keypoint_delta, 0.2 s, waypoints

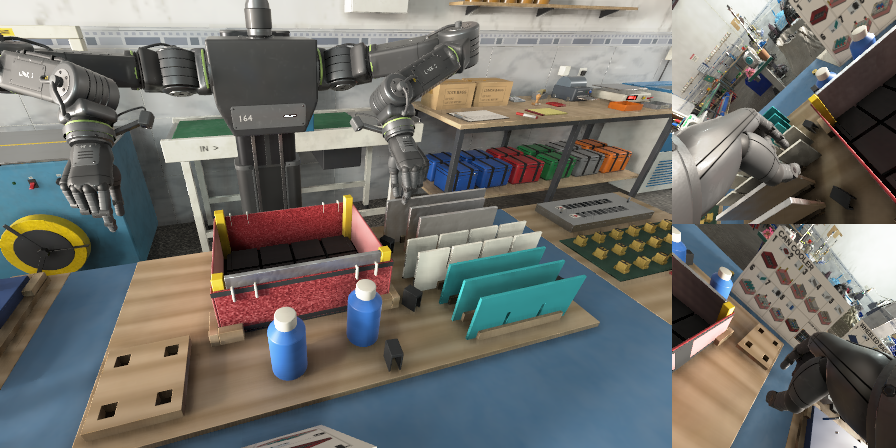R -353 275 459, 0 100 0, 28 0 -96, 21, tips 12 16 104, 13 63 105, 5 37 62, -8 34 55, -18 33 50. L 135 300 600, 2 100 -5, -32 5 95, 14, tips 12 -21 104, 13 -57 105, 6 -36 62, -8 -34 55, -18 -32 50. Base. Camera 482, 1 52 85, 100 -1 0

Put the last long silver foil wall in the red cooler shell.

R500500500502500496499500504t500500500i500500499m500500499r500500499l500500500 L552502548498499506500499498t500501500i500500500m500499500r500500499l500500500 B500500500
